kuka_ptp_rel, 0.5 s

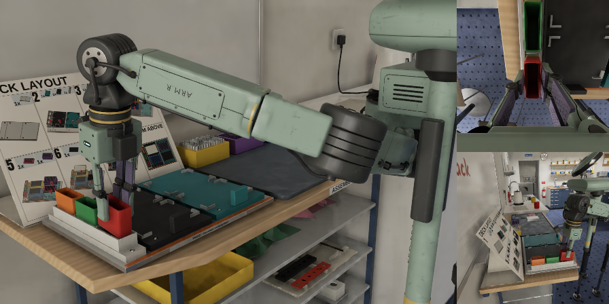R joints -108 105 75 79 75 101 24, 477 512 91, 11 0 -99, 0 -100 0, 25. Torso joints 580. Base. Camera -168 905 403, 66 -69 -29, -73 -69 -2

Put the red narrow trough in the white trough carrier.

PTP_REL {A1 3.19, A2 1.92, A3 2.10, A4 -3.13, A5 0.52, A6 3.24, A7 0.48}
GRIP(17.1)
